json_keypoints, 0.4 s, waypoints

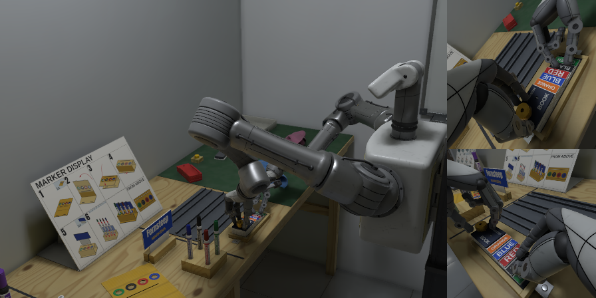R 519 -51 35, -31 59 -74, 88 47 0, 0, tips 17 38 134, 17 63 135, 7 47 80, -11 44 72. L 516 69 54, 0 0 -100, -88 48 0, 34, tips 14 -25 134, 26 -75 135, 7 -76 135, -11 -44 70. Base. Camera -184 1319 916, 48 -79 -39, -86 -50 -3
{"right": {"points": [556.0, -121.7, 124.2, 509.8, -55.5, 34.8, 527.8, -46.0, 34.9], "thumb": [16.6, 38.3, 133.9], "index": [17.2, 62.6, 135.4], "middle": [6.9, 47.2, 80.3], "ring": [-10.7, 43.5, 71.5]}, "left": {"points": [516.1, 69.5, 173.8, 492.9, 82.4, 53.8, 540.0, 56.4, 53.9], "thumb": [14.5, -25.3, 133.7], "index": [25.7, -75.1, 135.2], "middle": [6.7, -75.7, 135.5], "ring": [-10.8, -43.5, 70.2]}, "base": [0.0, 0.0, 0.000]}

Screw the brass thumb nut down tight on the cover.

{"right": {"points": [555.8, -121.7, 122.9, 508.7, -56.2, 33.3, 529.0, -45.5, 33.4], "thumb": [16.6, 36.7, 135.1], "index": [17.3, 62.5, 136.0], "middle": [6.8, 46.7, 80.2], "ring": [-10.7, 43.5, 71.1]}, "left": {"points": [516.7, 69.9, 178.6, 489.7, 71.3, 58.6, 543.8, 68.4, 58.6], "thumb": [14.3, -25.8, 133.9], "middle": [6.7, -75.9, 135.0], "ring": [-10.8, -43.7, 70.5]}, "base": [0.1, 0.0, 0.000]}
